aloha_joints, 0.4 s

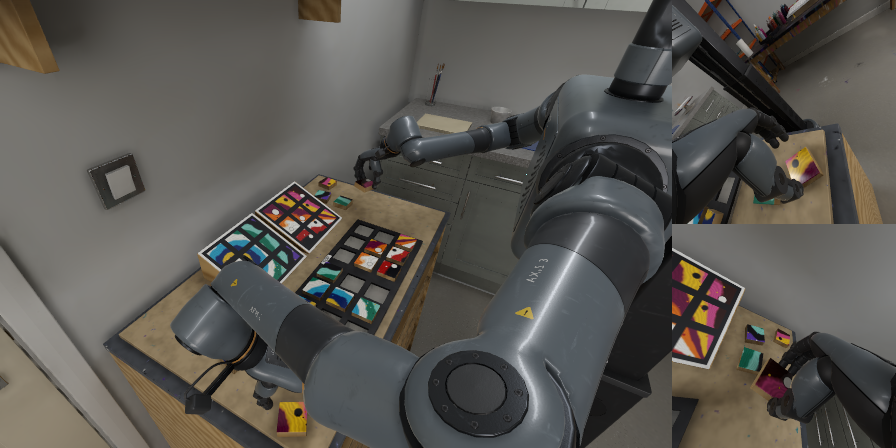R joints 17 59 -39 121 19 -78 77, 540 -264 114, 0 0 -100, 93 -37 0, 45, tips 17 16 123, 26 78 124, 6 78 125, -14 42 56. L joints 20 85 -40 103 110 -94 -131, 363 422 76, 1 -1 -100, 86 51 1, 62, tips 16 -7 123, 27 -86 125, 6 -86 125, -13 -41 66. Torso joints 782. Base. Camera 185 631 645, 37 -71 -60, -88 -48 3
[0.347, 1.486, -0.697, 1.798, 1.926, -1.634, -2.294, 0.64, 0.016, -0.007, 0.123, 0.027, -0.086, 0.125, 0.006, -0.086, 0.125, -0.013, -0.041, 0.066, 0.290, 1.038, -0.684, 2.109, 0.333, -1.364, 1.337, 0.47, 0.017, 0.016, 0.123, 0.026, 0.078, 0.124, 0.006, 0.078, 0.125, -0.014, 0.042, 0.056, 0.782, 0.000, 0.000, 0.000]

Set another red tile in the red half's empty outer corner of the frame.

[0.345, 1.486, -0.697, 1.800, 1.925, -1.631, -2.292, 0.65, 0.016, -0.007, 0.123, 0.027, -0.086, 0.125, 0.006, -0.086, 0.125, -0.013, -0.041, 0.066, 0.375, 0.726, -0.820, 2.041, 0.129, -1.855, 1.781, 0.32, 0.018, 0.029, 0.122, 0.025, 0.072, 0.124, 0.006, 0.070, 0.123, -0.013, 0.042, 0.056, 0.783, 0.000, 0.000, 0.000]
